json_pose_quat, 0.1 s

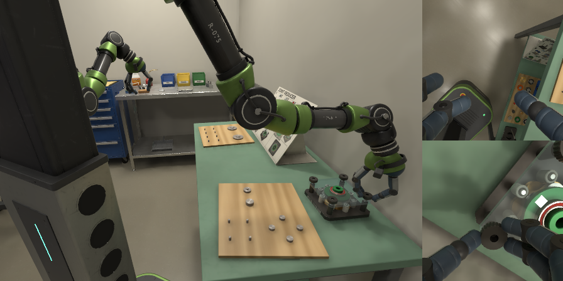R 352 -693 78, 4 10 -99, 24 96 11, 20, tips 0 -19 146, 12 17 146, -12 18 146. L 512 278 307, 18 3 -98, 66 -75 10, 57, tips 0 31 145, 12 -57 147, -12 -29 147. Base. Camera -345 -508 515, 82 40 -41, 42 -91 -3
{"right": {"position": [0.352, -0.693, 0.078], "rotation": [0.013, 0.124, 0.991, 0.054], "gripper": 0.020, "thumb": [0.000, -0.019, 0.146], "index": [0.012, 0.017, 0.146], "middle": [-0.012, 0.018, 0.146]}, "left": {"position": [0.512, 0.278, 0.307], "rotation": [0.018, 0.931, 0.354, 0.088], "gripper": 0.057, "thumb": [0.000, 0.031, 0.145], "index": [0.012, -0.057, 0.147], "middle": [-0.012, -0.029, 0.147]}, "base": [0.000, 0.000, 0.000]}

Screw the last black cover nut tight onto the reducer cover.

{"right": {"position": [0.351, -0.692, 0.078], "rotation": [0.027, 0.423, 0.905, 0.047], "gripper": 0.004, "thumb": [0.000, -0.007, 0.141], "index": [0.012, 0.009, 0.144], "middle": [-0.012, 0.010, 0.144]}, "left": {"position": [0.512, 0.279, 0.307], "rotation": [0.018, 0.931, 0.355, 0.088], "middle": [-0.012, -0.030, 0.147]}}
